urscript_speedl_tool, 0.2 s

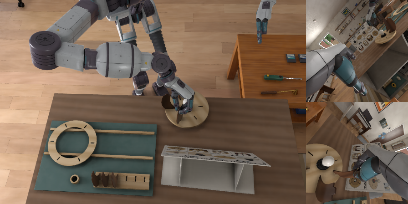R 75 1195 669, -12 94 -32, 92 -2 -40, 0, tips 21 47 153, 34 67 155, 9 66 154. L 494 1158 1066, 9 93 -36, 30 32 90, 83, tips 21 14 152, 22 -125 154, 8 -54 93. Base. Camera 1394, -4 86 51, 100 4 0

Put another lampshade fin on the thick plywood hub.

speedl(in_tool([0.004, 0.000, 0.014, 0.00, 0.00, 0.00]), a=5) # right
rq_move(255) # right
set_thumb([0.000, 0.000, 0.000]) # right
set_index([0.000, 0.000, 0.000]) # right
set_middle([0.000, 0.000, 0.000]) # right
speedl(in_tool([0.000, 0.000, 0.000, 0.00, 0.00, 0.00]), a=5) # left
rq_move(77) # left
set_thumb([0.000, 0.000, 0.000]) # left
set_index([0.000, 0.000, 0.000]) # left
set_middle([0.000, 0.000, 0.000]) # left
set_base([0.000, 0.000, 0.00])
